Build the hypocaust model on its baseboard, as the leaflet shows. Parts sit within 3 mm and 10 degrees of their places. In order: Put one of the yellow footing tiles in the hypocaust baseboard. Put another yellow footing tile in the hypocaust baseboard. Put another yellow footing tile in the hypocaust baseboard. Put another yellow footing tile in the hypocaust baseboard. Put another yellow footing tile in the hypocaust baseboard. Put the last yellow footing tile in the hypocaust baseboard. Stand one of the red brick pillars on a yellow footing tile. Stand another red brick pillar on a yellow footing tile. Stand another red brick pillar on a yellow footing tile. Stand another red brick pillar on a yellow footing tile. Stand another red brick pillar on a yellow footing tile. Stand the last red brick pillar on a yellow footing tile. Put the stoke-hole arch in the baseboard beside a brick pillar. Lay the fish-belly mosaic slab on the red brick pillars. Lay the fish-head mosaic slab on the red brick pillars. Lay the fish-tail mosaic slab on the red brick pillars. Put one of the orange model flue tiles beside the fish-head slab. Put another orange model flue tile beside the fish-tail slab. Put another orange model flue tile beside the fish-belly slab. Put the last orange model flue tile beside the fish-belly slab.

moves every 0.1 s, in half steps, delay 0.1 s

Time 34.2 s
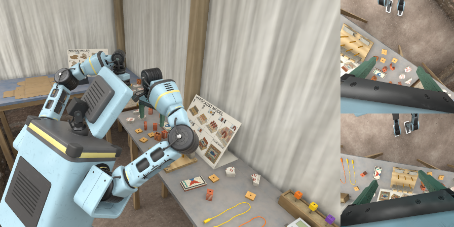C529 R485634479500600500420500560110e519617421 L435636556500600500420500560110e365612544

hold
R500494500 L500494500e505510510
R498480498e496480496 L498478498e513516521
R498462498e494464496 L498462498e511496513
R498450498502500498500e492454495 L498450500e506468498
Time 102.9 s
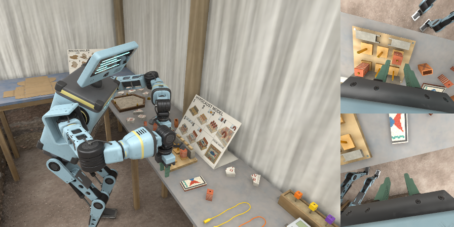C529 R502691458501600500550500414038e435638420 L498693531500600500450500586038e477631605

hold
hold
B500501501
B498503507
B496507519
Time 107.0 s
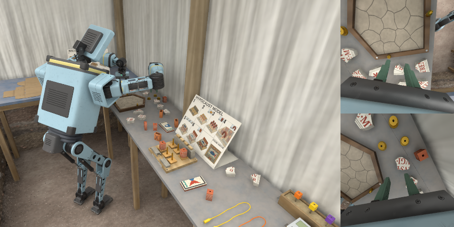C529 R472691696500600500599500515038e483638620 L403692719500600500401500485038e327631727

hold
hold
R504500502500490500506 L495500508500500500506
R510502505500480498500 L489502521
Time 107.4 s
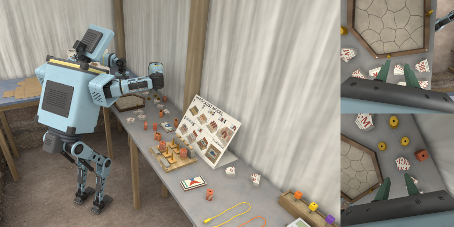C529 R472691696500600500599500516039e483638620 L403692720500600500401500485038e326631727

R516504507500462498500 L479504539500502500500
R521506511500446498500 L470504556500504500500
R527506514500438496500 L463506570500504500500
R529506514500434496500 L459506575500504500500
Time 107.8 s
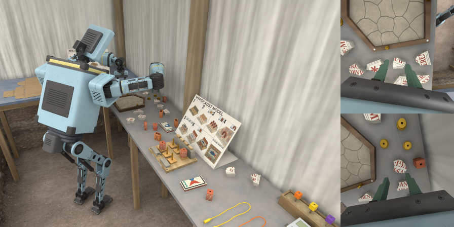C529 R476692698502600500589498546044e483638621 L398693729500600500401500487044e322632729

R529506514500434496500 L457506577500504500500
R529508514500434494500 L457506579500504500500
R527508512500432494500e497496510 L457508577500504500500
R529506512498432496500 L459506577500504500500
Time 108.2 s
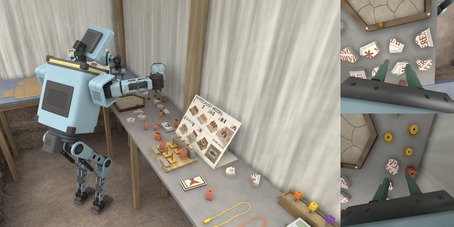C529 R482693701505600502556495583044e483640623 L388694746500600500401500490044e314634733

R529506514498434496500 L459506579502504500500
R527510514496434494500 L457510579502504502500
R527506514496432494500 L459504577500504500500
R527508512496432494500 L459506575500504500500
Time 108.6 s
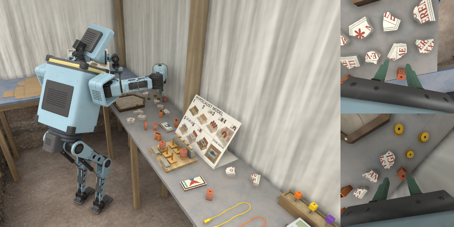C529 R488695704507600503509496599044e482640625 L379696763500600500400500493044e309636734

R525510512496436494500 L461510572500504500500
R523512512496442494500 L468512562502504500500
R519514509496456496500 L477514541
R516514505498474498500 L489514521
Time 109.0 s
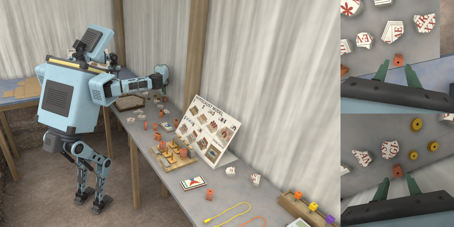C529 R494697707510599505464499593044e481641627 L372698778500600500400500496044e308639735

R508510503500488498500 L495508510
hold
L500500500
hold
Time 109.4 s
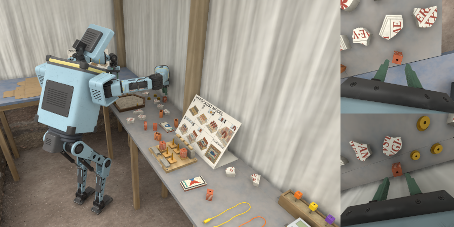C529 R495699707511599505457500590044e481642628 L371699779500600500400500496044e308640735

R500502500500500500500 L500502500
R500514502500498500500 L500514498
R500530504502496500500 L500532498
R498548502 L500550498
R500556500500500498478 L500558500500500500478
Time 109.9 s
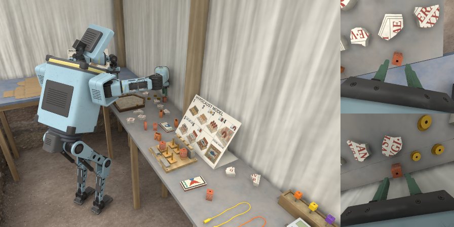C529 R495702708511599506455499590044e481644628 L371703779500600500400500496044e308642735

R500544500 L502544500
R500526502 L500526500
R500512502 L500516500
hold
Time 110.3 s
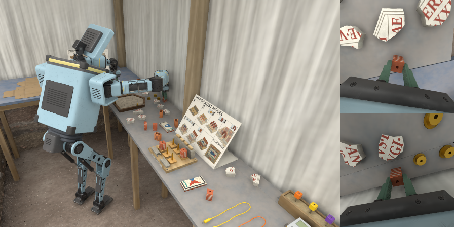C529 R495710708512599506455500590030e481647628 L371710779500600501400500496030e308646735

hold
hold
hold
R500500502 L500504500
R500488502e502488500 L500486498
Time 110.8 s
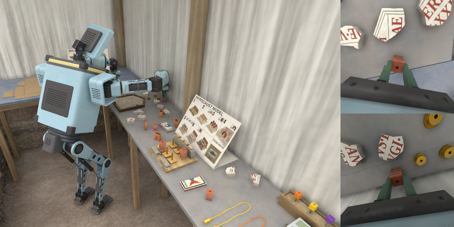C529 R495710708512599506456500590029e481647628 L371710779500600501400500496029e308646735

R496460500e502476496 L500456494498502500500e492470501
R488436495500500502500e503470492 L499426486500506500500e492454501
R468432492 L498424466502516500500
R447456485498500504500 L496452442500528502500
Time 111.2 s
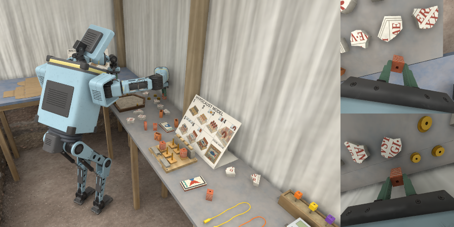C529 R493701707511599506455499590029e482643627 L371700777500600501400500499029e306641735

R429462481498500506500 L495460429498534500500
R417466477495500508500 L495464422498534500500
R413468476495500508500 L495464418500534500500
R413470476495500508500 L495464418500536500500
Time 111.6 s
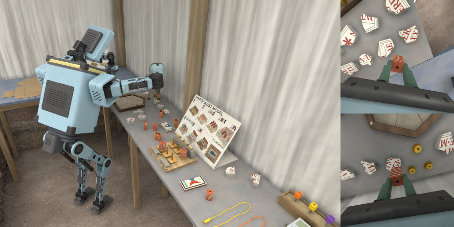C529 R477693703507600504455500589029e482639624 L370692761500600501403500524029e298635736

R413470476495500508500 L495464420498536500500
R415468476496500506500e498494504 L495464420498534500500e484474495
R419470479498500506500e496482504 L497468424498532502500e490474493
R429476479498500506500e498480506 L496476434500530502500
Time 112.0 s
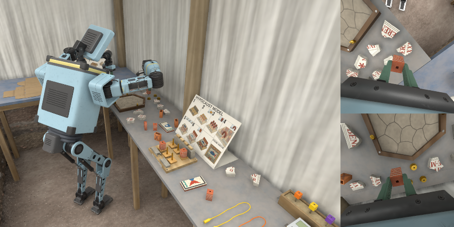C529 R459686698503600501455500589029e482637624 L369684744500600501412500548029e292629735

R449482487498500504500e494486506 L497490452500522500500
R468490492e495492508 L498502470498512500500
R486494497 L499504486
R496498498500500502500 L500502496500502500500
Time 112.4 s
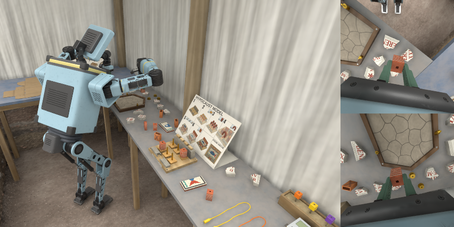C529 R449683695501600500455500589029e481634625 L368682735500600500420500560029e291627735

hold
hold
hold
B499498499
B497495498
